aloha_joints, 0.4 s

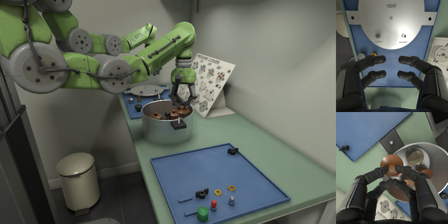R joints -26 3 60 49 122 145 2, 510 10 161, 1 -1 -100, -83 56 -1, 11, tips 18 -13 146, 18 14 146, -18 7 146, -18 -4 146. L joints 38 22 46 37 131 133 -88, 503 531 154, 0 0 -100, 100 -1 0, 24, tips 18 20 131, 18 -20 131, -18 -20 131, -18 20 131. Torso joints 780. Base. Camera 225 -689 465, 28 87 -41, 95 -31 -1
[0.668, 0.386, 0.802, 0.648, 2.281, 2.329, -1.537, 0.19, 0.018, 0.020, 0.131, 0.018, -0.020, 0.131, -0.018, -0.020, 0.131, -0.018, 0.020, 0.131, -0.457, 0.058, 1.040, 0.850, 2.121, 2.528, 0.035, 0.08, 0.018, -0.013, 0.146, 0.018, 0.014, 0.146, -0.018, 0.007, 0.146, -0.018, -0.004, 0.146, 0.780, 0.000, 0.000, 0.000]

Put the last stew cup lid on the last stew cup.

[0.666, 0.387, 0.801, 0.649, 2.281, 2.328, -1.535, 0.19, 0.018, 0.020, 0.131, 0.018, -0.021, 0.131, -0.018, -0.021, 0.131, -0.018, 0.020, 0.130, -0.617, -0.008, 0.965, 1.000, 2.105, 2.557, 0.374, 0.00, 0.018, 0.001, 0.139, 0.018, -0.007, 0.136, -0.018, -0.014, 0.134, -0.018, 0.019, 0.133, 0.780, 0.000, 0.000, 0.000]
